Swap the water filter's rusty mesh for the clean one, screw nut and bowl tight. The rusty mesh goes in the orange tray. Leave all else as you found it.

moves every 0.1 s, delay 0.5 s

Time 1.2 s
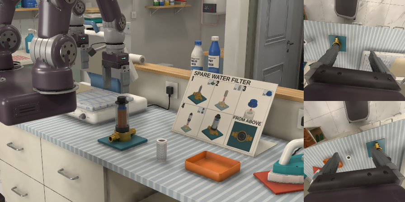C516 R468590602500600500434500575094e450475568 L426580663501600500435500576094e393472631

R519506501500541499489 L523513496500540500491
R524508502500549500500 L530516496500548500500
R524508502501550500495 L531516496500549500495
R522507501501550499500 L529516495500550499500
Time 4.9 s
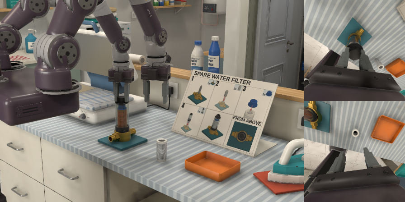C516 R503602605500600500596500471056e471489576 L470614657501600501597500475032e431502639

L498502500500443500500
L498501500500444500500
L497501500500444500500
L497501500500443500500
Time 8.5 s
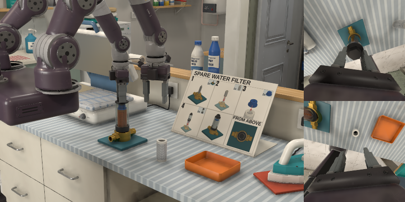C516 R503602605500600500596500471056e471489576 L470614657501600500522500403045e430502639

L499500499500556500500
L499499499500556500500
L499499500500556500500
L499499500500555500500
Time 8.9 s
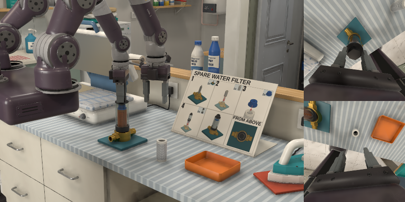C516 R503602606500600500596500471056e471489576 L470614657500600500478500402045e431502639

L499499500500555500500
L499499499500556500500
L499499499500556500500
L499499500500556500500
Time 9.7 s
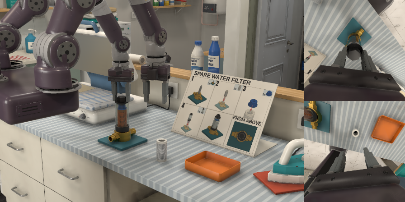C516 R503602605500600500596500471056e471489576 L470614657501600501405500532045e431502639

L498499499500556500500
L499499500500556500500
L499499500500556500500
L499500500501555500500
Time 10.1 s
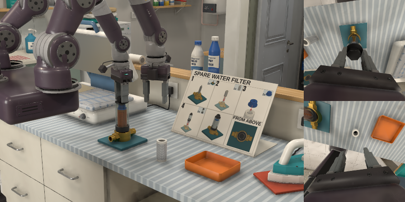C516 R503602605500600500596500471056e471489576 L470614657501600501460500592045e431502639

L499500499501555500500
L499499499500556500500
L499499500500556500500
L499499500500554500500
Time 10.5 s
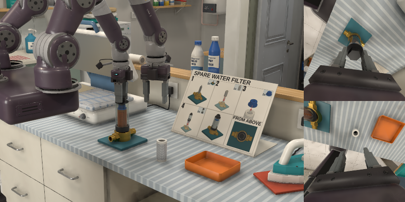C516 R503602605500600500596500471056e471489576 L470614657501600500542500591045e431502639

L499499499500544500500
L499499499500531500500
L499499500500517500500
hold
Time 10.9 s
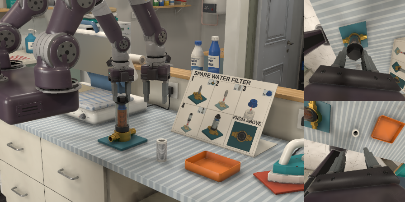C516 R503602605500600500596500471056e471489576 L470614657500600500598500520045e431502639

hold
L499499499500499499460
L499499499500500499460
L499499500500500500460
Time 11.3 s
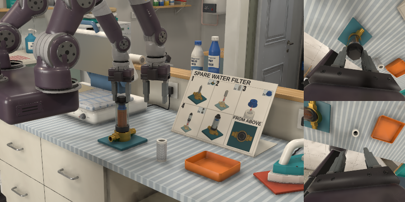C516 R503602605500600500596500471056e471489576 L470614657500600500596500472045e431502639

L498499500500500500490
L498499500500496500490
L498499500500477500490
L498499500500457500500
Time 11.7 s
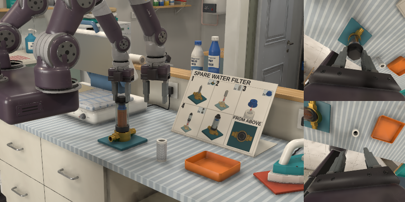C516 R503602605500600500596500471056e471489576 L470614657501600500596499470032e431502639

L498499500500448500500
L498499500500447500500
L498499500500447500500
L498499500500446500500
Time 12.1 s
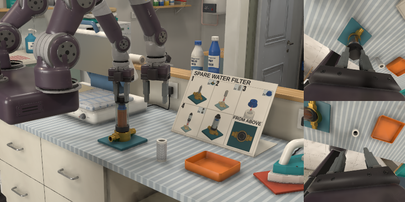C516 R503602605500600500596500471056e471489576 L470614657501600500597499476032e431502639

L498499500500446500500
L497499500500446500500
L497499500500446500500
L497499500500447500500
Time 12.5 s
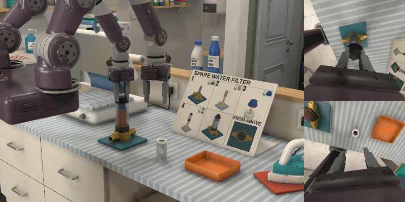C516 R503602605500600500596500471056e471489576 L470614657501600501586499550032e430502639

L497499500500447500500
L497499499500446500500
L497499499500446500500
L497499499500446500500
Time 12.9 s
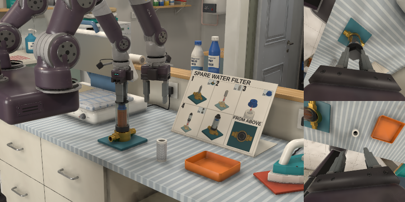C516 R503602605500600500596500471056e471489576 L470614657501600501523499597032e430502639

L497499499500446500500
L498499499500447500500
L498499499500447500500
L498499499500446500500
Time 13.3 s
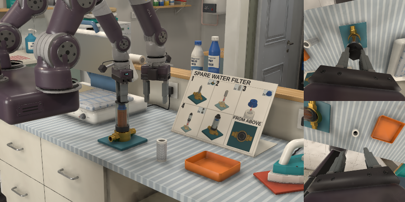C516 R503602605500600500596500471056e471489576 L470614657500600501446500584032e430502639

L498499499500446500500
L498499499500446500500
L498499499500446500500
L498499499500447500500
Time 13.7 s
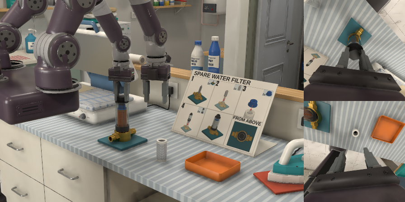C516 R503602605500600500596500471056e471489576 L470613657500600501402500520032e430502639

L498499499500447500500
L498499499500446500500
L498499499500446500500
L498499499500450500500
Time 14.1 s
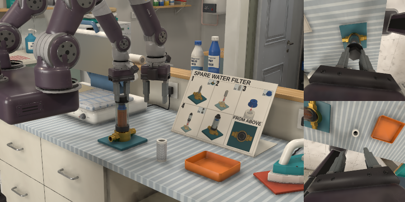C516 R503602605500600500596500471056e471489576 L470613657500600500418500443032e430502639

L498499500500469500500
L498499500500489500500
hold
hold
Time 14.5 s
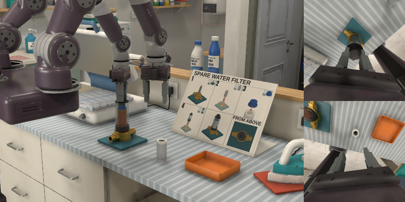C516 R503602605500600500596500471056e471489576 L470613657500600500485500401032e430502639

L498499500500500500513
hold
hold
hold
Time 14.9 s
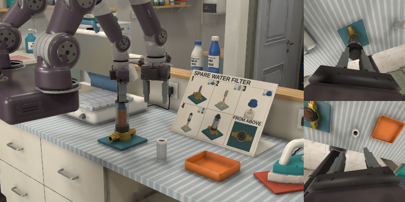C516 R503602605500600500596500471056e471489576 L470613657501600500523500403032e430502639

L500499499501505500500
L500499499500524500500
L499499499500544500500
L499499500500554500500
L499499500500556500500
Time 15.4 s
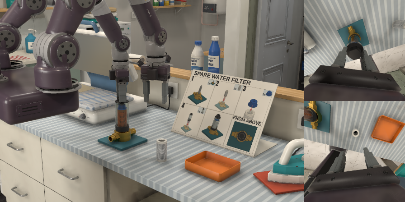C516 R503602605500600500596500471056e471489576 L470613657500600500523500403045e430502639

L499500500500556500500
L499500499500555500500
L498499499500555500500
L498499500500556500500
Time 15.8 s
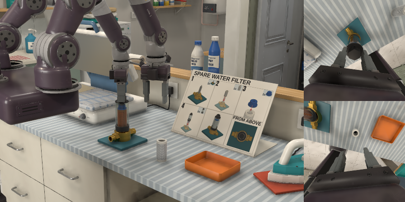C516 R503602605500600500596500471056e471489576 L470613657500600500489500401045e430502638

L499499500500556500500
L499499500500556500500
L499499499500556500500
L499499499500555500500
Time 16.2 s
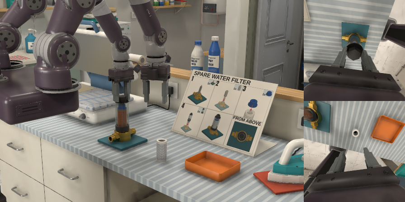C516 R503602605500600500596500471056e471489576 L470613657500600501419501442045e430502638

L499499500500555500500
L499499500500556500500
L499499500500556501500
L499499499500556501500
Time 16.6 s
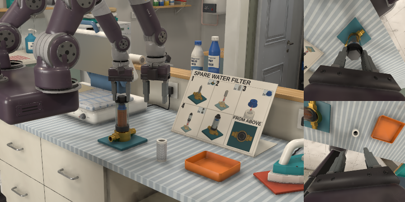C516 R503602605500600500596500471056e471489576 L470613657501600501402500522045e430502638

L499499499500556500500
L499499499500555500500
L499499500500555500500
L499499500500556500500
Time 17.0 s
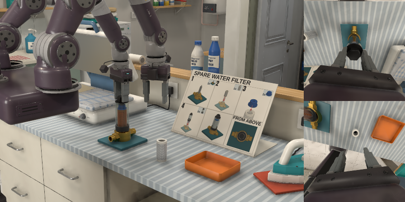C516 R503602605500600500596500471056e471489576 L470613657501600501451500587045e430502638

L498500500500556500500
L498499499500556500500
L499499499500555500500
L499499499500553500500
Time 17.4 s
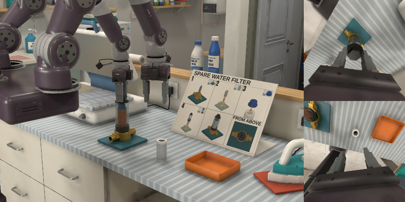C516 R503602605500600500596500471056e471489576 L470613657500600500532499595045e430502638

L499499500500544500500
L499499500500532499500
L499499500500517499500
hold
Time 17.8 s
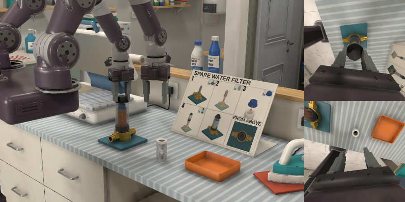C516 R503602605500600500596500471056e471489576 L470613657500600500592500539045e430503638

hold
L499500499500500500460
L499500499500500500460
L498500500500500500468
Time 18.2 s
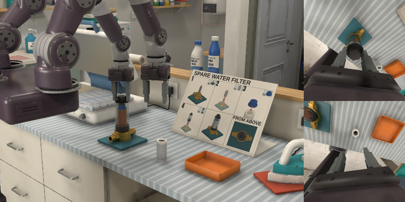C516 R503602605500600500596500471056e471489576 L470613657500600500597500475045e430503638

hold
L498500500500496500500
L498500500500477500500
L498499500500457500500
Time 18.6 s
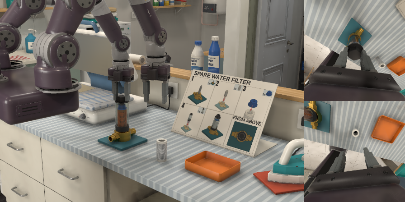C516 R503602605500600500596500471056e471489576 L470613657501600500595499470032e430502638

L498499500500448500500
L498499500500447500500
L498499500500447500500
L498499500500447500500
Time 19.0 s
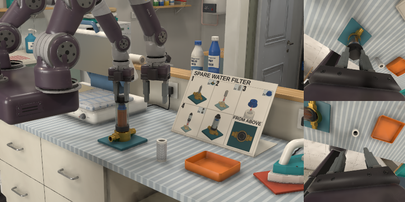C516 R503602605500600500596500471056e471489576 L470613657501600501597499477032e430502638

L498499500500446500500
L498499500500446500500
L498499500500447500500
L498499499500447500500
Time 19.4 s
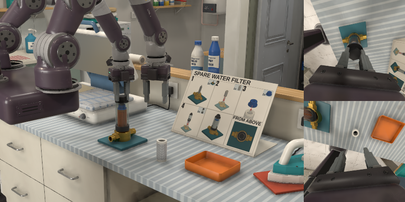C516 R503602605500600500596500471056e471489576 L470613657501600501586499550032e430502638

L498499499500446500500
L498499500500446500500
L498499500500447500500
L498499499500447500500
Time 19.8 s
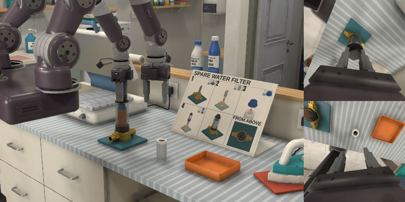C516 R503602605500600500596500471056e471489576 L470613657500600501523499597032e430502638

L498499499500446500500
L498499500500446500500
L498499499500447500500
L498499499500447500500
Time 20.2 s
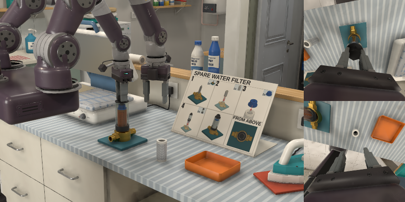C516 R503602605500600500596500471056e471489576 L470613657500600501438500579032e430503638

L498499500500446500500
L498499499500446500500
L498499499500446500500
L498499500500447500500
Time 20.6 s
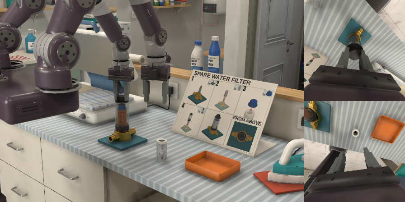C516 R503602605500600500596500471056e471489576 L470613657500600500402500520032e429502638

L498499499500447500500
L498499499500446500500
L498499500500446500500
L498499499500450500500
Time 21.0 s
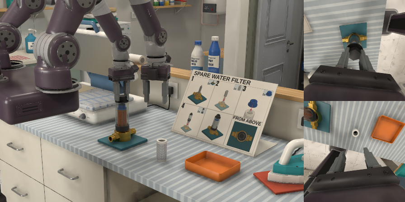C516 R503602605500600500596500471056e471489576 L470613657500600500418501443032e429502638

L498499499500469500500
L498500500500489500500
hold
hold
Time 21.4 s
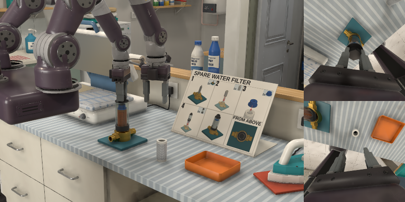C516 R503602605500600500596500471056e471489576 L470613657501600500485500401032e429502638

L498500500500500500513
hold
hold
hold
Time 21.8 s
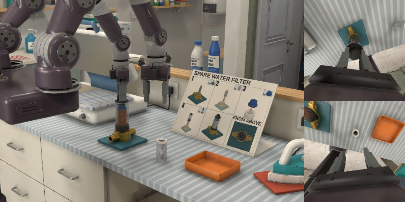C516 R503602605500600500596500471056e471489576 L470613657501600500522500403032e429502638

L499498499500504500500
L499498499500523500500
L499499499500543500500
L499499499500553500500
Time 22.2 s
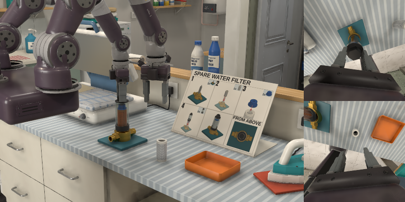C516 R503602605500600500596500471056e471489576 L470613657501600500523500403045e429503638

L499499500500555500500
L499499500500554500500
L499500500500554500500
L499499499500554500500
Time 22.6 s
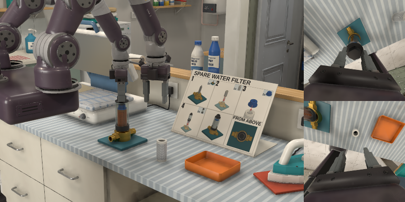C516 R503602605500600500596500471056e471489576 L470613657500600500499500400045e429502638

L499499499500554500500
L499499500500554500500
Re501502501 L499499500500555500500e503498502
L499499500500555500500
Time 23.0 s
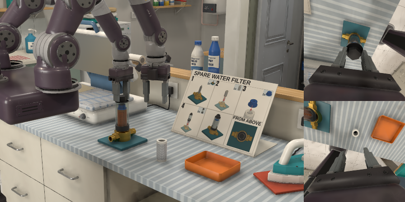C516 R503602605500600500596500471056e471489576 L470613657500600501420500440045e429503638

L499500500500554500500
L499500499500554500500
L499499499500554500500
L499499500500554500500
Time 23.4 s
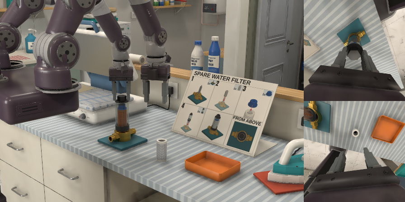C516 R503602605500600500596500471056e471489576 L470613657500600501400500506045e429503638

L499499500500554500500
L499499499500554500500
L499499499500555500500
L499499500500555500500
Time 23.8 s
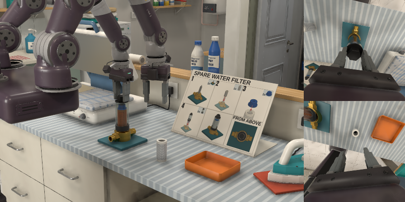C516 R503602605500600500596500471056e471489576 L470613657501600501445500583045e430502638

L498499500500551500500
L498499499500537500500
L499499499500521500500
L499499500501509500500
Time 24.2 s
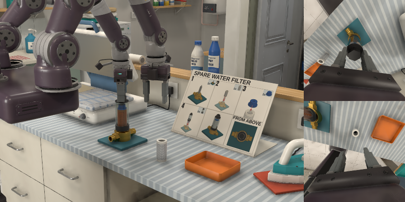C516 R503602605500600500596500471056e471489576 L470613657501600500513499599045e430502638

hold
L499499499500500500500
L499499499500500500460
L499500500500500500460
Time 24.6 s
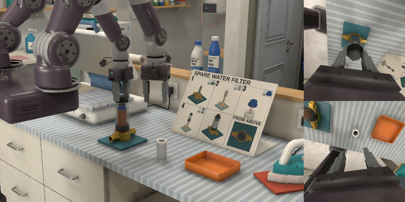C516 R503602605500600500596500471056e471489576 L470613657501600500570500571045e430502639

L499500500500500500464
hold
L498500499500496500500
L498500499500477500500
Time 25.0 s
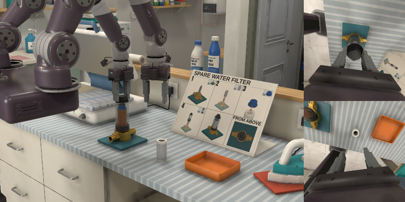C516 R503602605500600500596500471056e471489576 L470613657500600501573499568045e430502638

L498499499500456500500
L498499499500446500500
L498499499500444500500
L498499499500444500500
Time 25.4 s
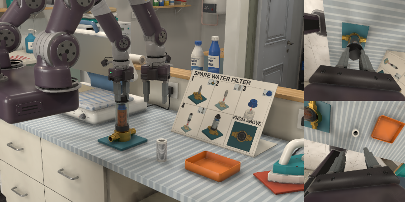C516 R503602605500600500596500471056e471489576 L470613657501600501573499568032e430502638

L498499500500444500500
L498499500500444500500
L498499500500444500500
L498499500500445500500
